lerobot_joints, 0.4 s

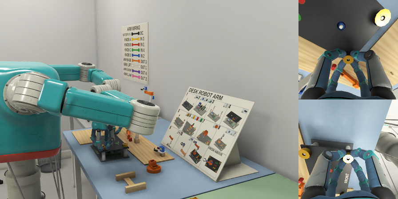R joints 71 32 -68 126 -104 98 144, 298 -72 57, 0 0 -100, -77 64 0, 19, tips 0 -16 124, 16 0 123, 0 16 123, -16 0 123. L joints 84 41 -80 110 -95 82 -107, 396 97 55, 0 0 -100, -97 23 0, 18, tips 0 16 123, 15 0 123, 0 -15 123, -15 0 123. Torso joints 380. Base. Camera 5 -1112 450, 42 89 -19, 90 -43 -1
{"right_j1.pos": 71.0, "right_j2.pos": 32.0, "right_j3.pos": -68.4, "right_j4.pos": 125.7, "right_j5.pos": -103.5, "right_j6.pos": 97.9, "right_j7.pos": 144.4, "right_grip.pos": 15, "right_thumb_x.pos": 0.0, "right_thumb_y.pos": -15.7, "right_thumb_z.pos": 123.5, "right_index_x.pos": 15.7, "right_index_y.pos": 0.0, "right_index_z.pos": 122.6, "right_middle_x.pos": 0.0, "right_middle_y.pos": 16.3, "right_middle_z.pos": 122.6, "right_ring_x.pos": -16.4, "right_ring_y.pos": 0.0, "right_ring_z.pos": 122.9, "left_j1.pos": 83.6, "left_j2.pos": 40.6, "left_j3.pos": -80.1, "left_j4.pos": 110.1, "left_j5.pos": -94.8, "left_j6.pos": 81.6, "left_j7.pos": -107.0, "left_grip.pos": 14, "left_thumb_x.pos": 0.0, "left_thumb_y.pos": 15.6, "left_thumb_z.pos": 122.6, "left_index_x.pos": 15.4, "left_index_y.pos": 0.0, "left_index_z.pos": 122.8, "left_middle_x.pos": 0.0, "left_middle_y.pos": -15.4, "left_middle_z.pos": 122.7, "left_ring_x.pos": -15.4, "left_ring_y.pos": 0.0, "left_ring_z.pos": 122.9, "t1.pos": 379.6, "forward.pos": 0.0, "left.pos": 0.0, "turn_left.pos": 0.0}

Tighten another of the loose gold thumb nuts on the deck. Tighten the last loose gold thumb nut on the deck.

{"right_j1.pos": 73.3, "right_j2.pos": 32.8, "right_j3.pos": -70.6, "right_j4.pos": 125.6, "right_j5.pos": -102.4, "right_j6.pos": 95.3, "right_j7.pos": 114.4, "right_grip.pos": 23, "right_thumb_x.pos": 0.0, "right_thumb_y.pos": -22.1, "right_thumb_z.pos": 123.6, "right_index_x.pos": 22.1, "right_index_y.pos": 0.0, "right_index_z.pos": 122.7, "right_middle_x.pos": 0.0, "right_middle_y.pos": 22.5, "right_middle_z.pos": 122.6, "right_ring_x.pos": -22.6, "right_ring_y.pos": 0.0, "right_ring_z.pos": 123.1, "left_j1.pos": 82.6, "left_j2.pos": 40.4, "left_j3.pos": -79.0, "left_j4.pos": 109.9, "left_j5.pos": -95.2, "left_j6.pos": 82.6, "left_j7.pos": -76.8, "left_grip.pos": 21, "left_thumb_x.pos": 0.0, "left_thumb_y.pos": 20.4, "left_thumb_z.pos": 122.8, "left_index_x.pos": 20.1, "left_index_y.pos": 0.0, "left_index_z.pos": 122.1, "left_middle_x.pos": 0.0, "left_middle_y.pos": -20.9, "left_middle_z.pos": 123.0, "left_ring_x.pos": -21.0, "left_ring_y.pos": 0.0, "left_ring_z.pos": 123.1, "t1.pos": 379.6, "forward.pos": 0.0, "left.pos": 0.0, "turn_left.pos": 0.0}
